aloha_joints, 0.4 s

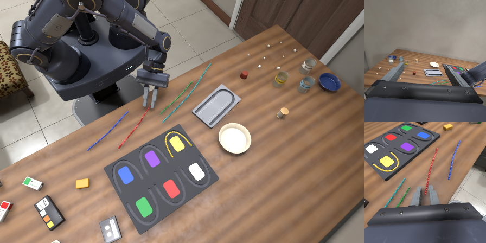R joints -50 60 5 103 117 -75 152, 390 4 23, 45 -59 -67, -79 -61 0, 18. L joints 37 -26 -57 130 60 86 54, 206 405 277, 98 -18 -7, -17 -98 12, 110. Torso joints 420. Camera 777 -225 775, -30 33 -89, 65 75 6
[0.645, -0.459, -0.988, 2.274, 1.043, 1.509, 0.938, 1.00, -0.868, 1.053, 0.080, 1.794, 2.037, -1.309, 2.650, 0.16, 0.420]

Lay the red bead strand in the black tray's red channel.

[0.645, -0.459, -0.988, 2.274, 1.043, 1.510, 0.938, 1.00, -0.867, 1.071, 0.075, 1.793, 2.030, -1.299, 2.661, 0.00, 0.420]
